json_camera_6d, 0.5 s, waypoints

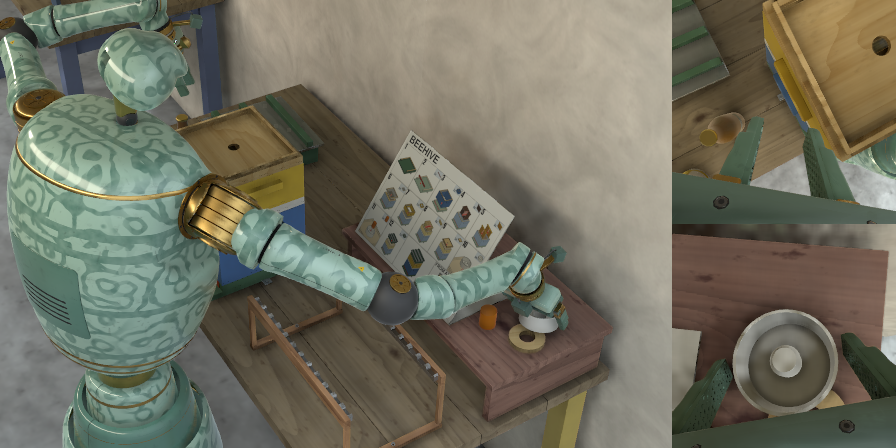R 410 177 2161, 33 47 82, 77 38 -52, 99. L -334 -309 2388, 34 76 56, -15 63 -76, 37. Base. Camera 1664, 0 -77 -64
{"right": {"position": [0.410, 0.177, 2.161], "rotation": [0.553, -0.800, 0.234, 0.766, 0.376, -0.522], "gripper": 0.099}, "left": {"position": [-0.334, -0.309, 2.388], "rotation": [0.929, -0.172, -0.328, -0.154, 0.626, -0.764], "gripper": 0.037}, "base": [0.000, 0.000, 0.000]}

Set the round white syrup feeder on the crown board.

{"right": {"position": [0.411, 0.177, 2.160], "rotation": [0.549, -0.803, 0.231, 0.765, 0.371, -0.526], "gripper": 0.073}, "left": {"position": [-0.334, -0.309, 2.387], "rotation": [0.929, -0.172, -0.328, -0.154, 0.626, -0.764], "gripper": 0.037}, "base": [0.000, 0.000, 0.000]}
